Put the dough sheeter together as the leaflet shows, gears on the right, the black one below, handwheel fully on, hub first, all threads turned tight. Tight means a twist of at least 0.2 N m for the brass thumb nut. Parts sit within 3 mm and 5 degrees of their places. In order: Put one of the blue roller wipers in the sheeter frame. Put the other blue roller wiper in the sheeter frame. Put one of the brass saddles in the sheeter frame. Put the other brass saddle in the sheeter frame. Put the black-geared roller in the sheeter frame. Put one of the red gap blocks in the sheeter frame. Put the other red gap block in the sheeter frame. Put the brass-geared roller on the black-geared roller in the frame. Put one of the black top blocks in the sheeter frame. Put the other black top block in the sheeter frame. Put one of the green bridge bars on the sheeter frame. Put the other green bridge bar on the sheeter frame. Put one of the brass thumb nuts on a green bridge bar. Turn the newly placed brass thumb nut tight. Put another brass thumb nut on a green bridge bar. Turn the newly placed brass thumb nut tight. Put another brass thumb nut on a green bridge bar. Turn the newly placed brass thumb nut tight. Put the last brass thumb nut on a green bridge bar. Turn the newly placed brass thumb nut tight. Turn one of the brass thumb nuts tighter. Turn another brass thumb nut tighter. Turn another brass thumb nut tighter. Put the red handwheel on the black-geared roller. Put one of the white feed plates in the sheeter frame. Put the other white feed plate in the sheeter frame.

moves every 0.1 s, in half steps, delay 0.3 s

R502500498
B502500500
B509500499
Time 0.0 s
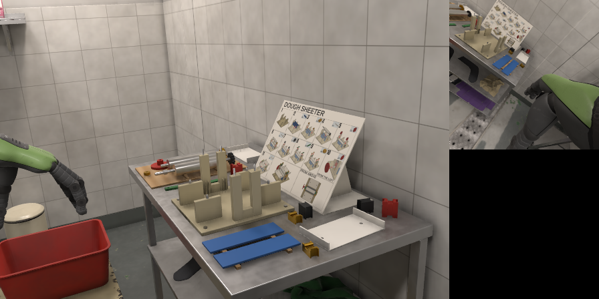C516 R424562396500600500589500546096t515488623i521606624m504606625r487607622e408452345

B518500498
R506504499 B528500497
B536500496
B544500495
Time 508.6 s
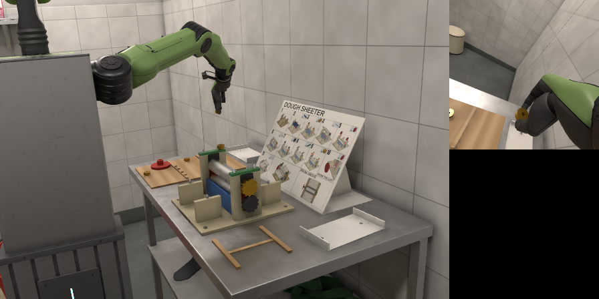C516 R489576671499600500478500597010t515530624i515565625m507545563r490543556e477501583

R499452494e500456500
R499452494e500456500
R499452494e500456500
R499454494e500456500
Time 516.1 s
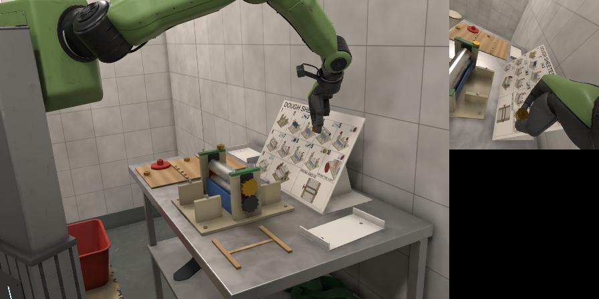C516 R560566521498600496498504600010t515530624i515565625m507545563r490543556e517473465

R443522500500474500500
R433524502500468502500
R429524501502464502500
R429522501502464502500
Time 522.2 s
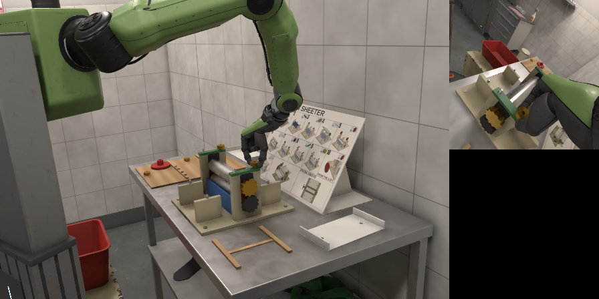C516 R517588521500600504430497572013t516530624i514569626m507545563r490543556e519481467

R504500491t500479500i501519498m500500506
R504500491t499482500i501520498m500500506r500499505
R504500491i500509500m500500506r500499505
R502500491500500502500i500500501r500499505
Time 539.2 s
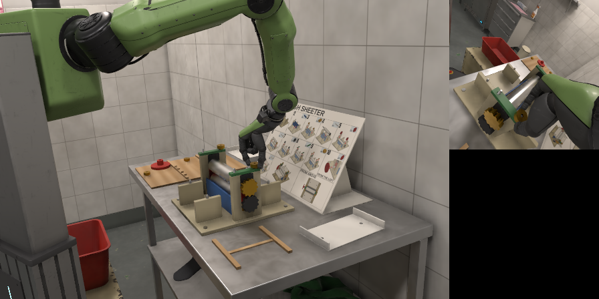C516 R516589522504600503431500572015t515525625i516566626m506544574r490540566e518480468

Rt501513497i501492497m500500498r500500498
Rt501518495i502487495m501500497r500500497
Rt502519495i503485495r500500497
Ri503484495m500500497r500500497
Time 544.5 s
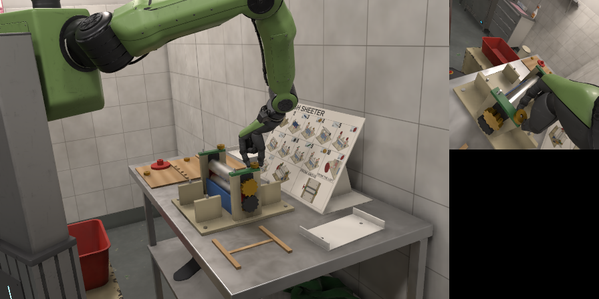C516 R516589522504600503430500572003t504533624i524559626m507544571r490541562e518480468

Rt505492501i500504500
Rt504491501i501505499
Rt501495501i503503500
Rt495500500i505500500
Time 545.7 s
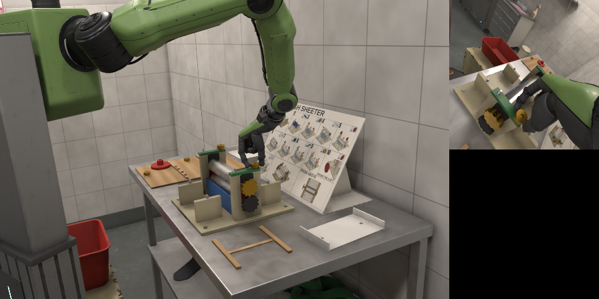C516 R516589522504600503431500572001t501534625i529554625m507544571r490541562e518480468

Ri494488495
Rt514510498
Rt514511498i493487494
Ri494487494
Rt515512498i495487494
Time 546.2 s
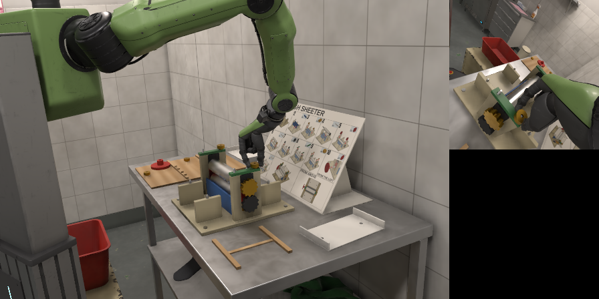C516 R516589522503600503430500572002t503533625i527555625m507544571r490541562e518480468

Rt515513497i496487494
hold
Rt502497500i501503500
Rt501494501i503505500
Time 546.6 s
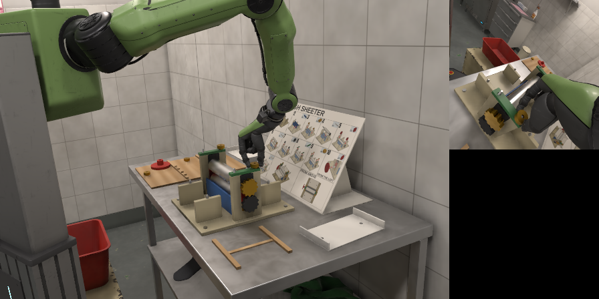C516 R515589522503600503430500572004t502532624i524556625m507544571r490541562e518480468

Rt500494501i503505500
Rt498498500i503502500
Rt496501500i504499500
Rt495504500i504497500
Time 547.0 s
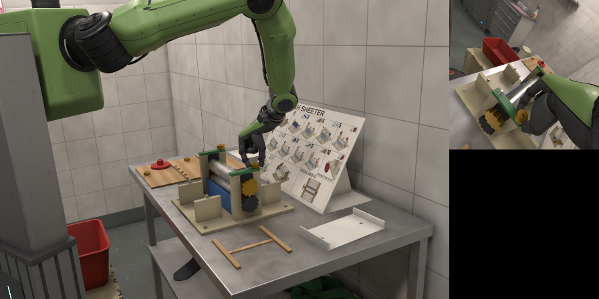C516 R516589522504600503430500572008t503529624i525560625m507544571r490541562e518480468

Rt497504500i503495500
Rt502507500i498493499
Rt510512499i493487496
Rt514516498i490484494
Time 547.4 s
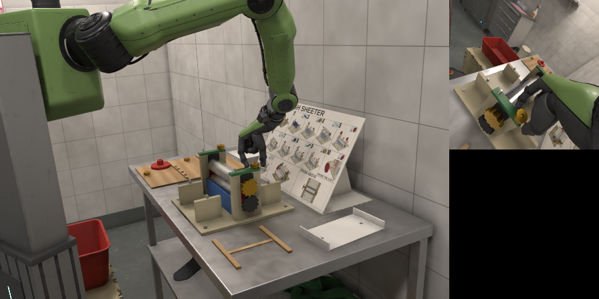C516 R516589522504600503430500572008t498529624i531560625m507544571r490541562e518480468

Rt515510499i492487495
Ri494488495
Ri495488495
hold
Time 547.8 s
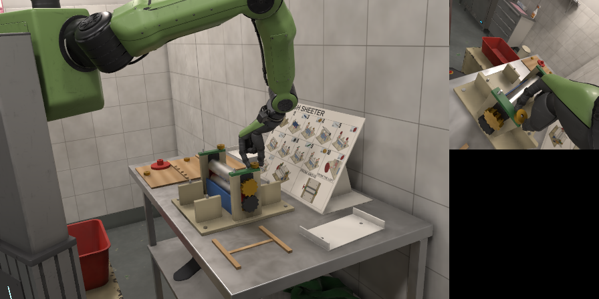C516 R516589522504600503430500572001t501534624i527555625m507544571r490541562e518480468

Rt514510499
hold
hold
hold
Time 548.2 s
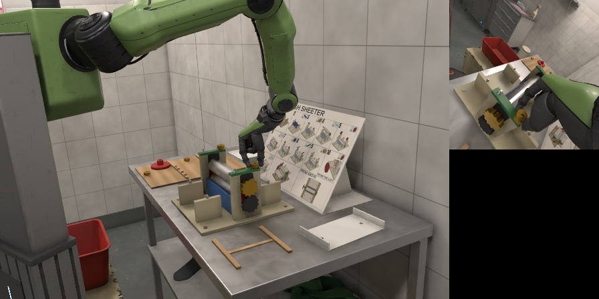C516 R516589522504600503430500572002t502533625i526556625m507544571r490541562e518480468

Rt514511498
Rt511514497i495486494
Rt505506499i498493497
Rt499497500i502502499
Rt498495500i503504500
Rt502493500i500506500
Rt506493500i494507500
Rt511493500i489506500
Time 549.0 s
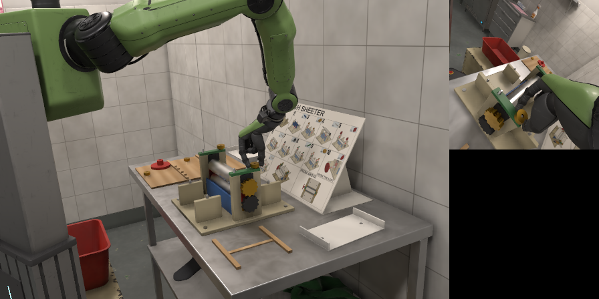C516 R516589522504600503430500572004t501532624i528557625m507544571r490541562e518480468

Rt511495500i489504500
Rt500501500i501500500
Rt503502500i497503500m500500503r500500503
Rt504502500r500499504
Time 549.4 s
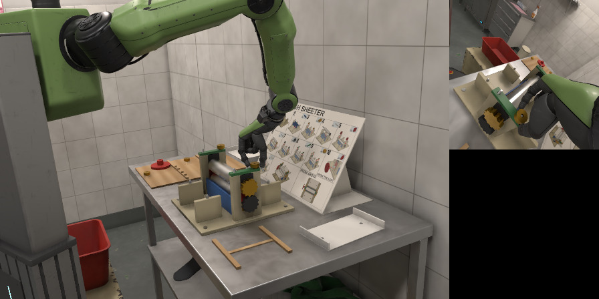C516 R516589522504600503430500572017t511523624i518565625m507544571r490541562e518480468

R499498496500498500500t505498500i496506500
R499498494500488498500i498504500r500500501
R496500493501478496500
R496500493503474495500
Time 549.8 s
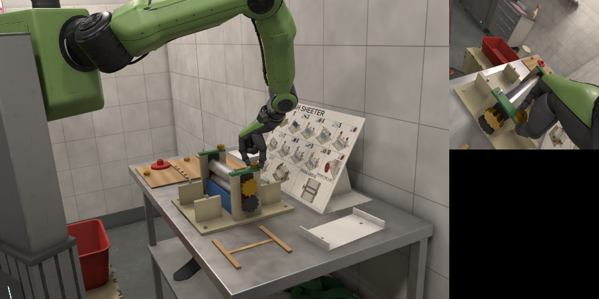C516 R516589522504600503430500572018t514524624i516569625m507544574r490540566e518480468

R496498493503472497500
R499498494502472498500
R499498494502474498500
R497498495502482500500
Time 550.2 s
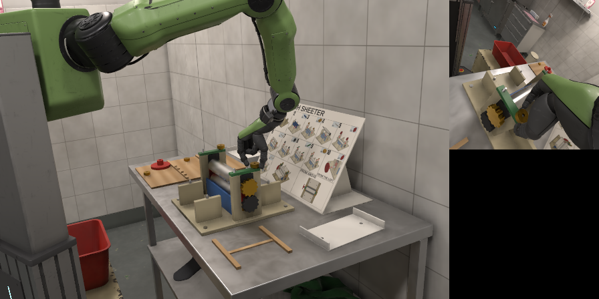C516 R516589521505600506418501557021t515522624i515571625m507544574r490540566e519479472

hold
hold
Rt500503500i500497500
Rt500512500i500489500
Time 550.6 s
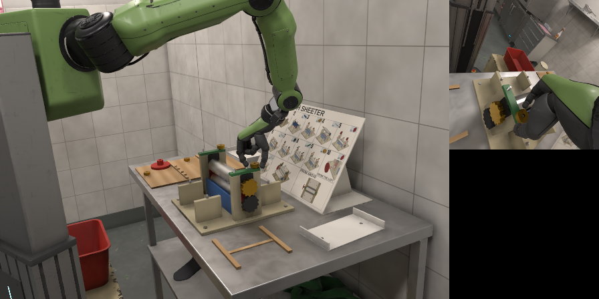C516 R515589521505600508411501546021t515522624i515571625m507544574r490540566e519479476

Ri501489500
Rt500502500i500497500
Rt501512496i502490496m500500498r500500498
Rt503525490i504477490m500500497r500500497
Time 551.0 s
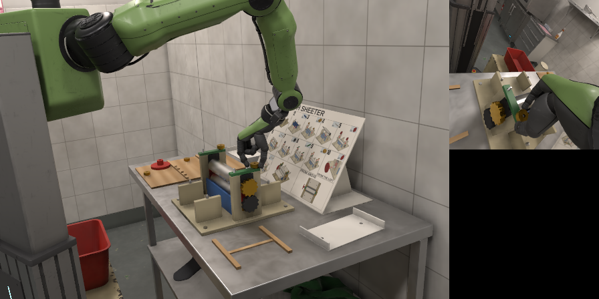C516 R516589521505600508411501546013t515527625i515565626m507544574r490540566e519479476

Rt504534485i506469485r500500497
R498498498i505471486m500500497r500500497
Rt504535485i506469485m500500497r500500497
Rt503534485m500500497r500500497
Rm500500497r500500497
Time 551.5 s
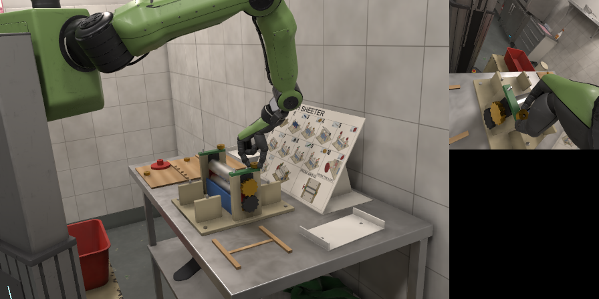C516 R516589521505600508411501546009t516530624i516562624m507544571r490540563e519479476

R498498500500502498500
R498498502500514500500m500500497r500501497
R499496504500526500500
R501496504498532502500t504535484i505471486m500500497
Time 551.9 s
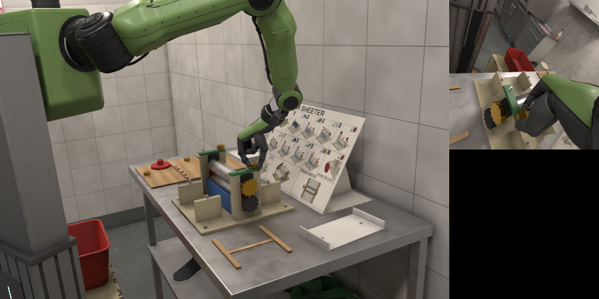C516 R515589520505600508411501546009t515529624i516562624m507544567r490540559e519479476

R501496504495534505500r500501499
R503496505493536506500
R503496505493536506500t509536484m500501499r500502499
R503496503495534507500
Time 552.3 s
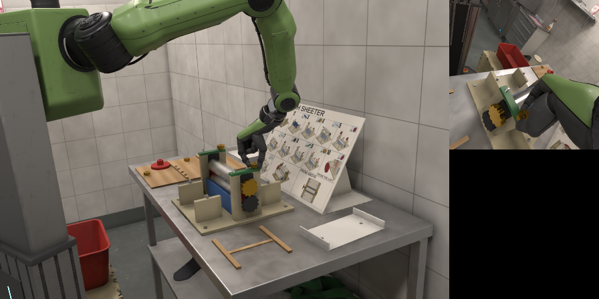C516 R515589521505600505421500562009t513529624i517561624m507544564r490541557e519480470

R502496502494534509500
R502496502494536509500
R500496502494534509500
R500496502497522505500t512536484
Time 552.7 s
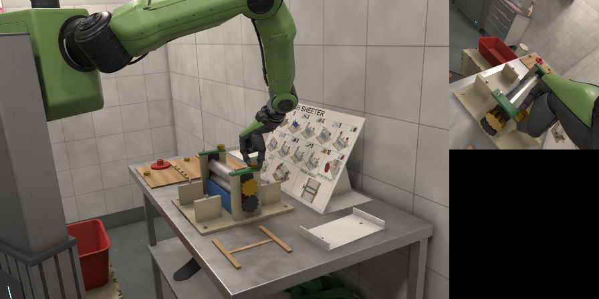C516 R516589521499600500439500579009t511529624i518561624m507545563r490544555e518481466

hold
Rt515536484i503473487
R500498500500502500500
R498498498500500500500t516536484
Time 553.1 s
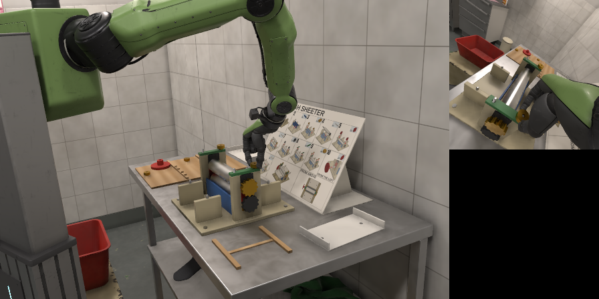C516 R516589521493600497455500589009t509529624i518560624m507545563r490544555e518482464

hold
hold
Rt517537483
R498498498500500500500
hold
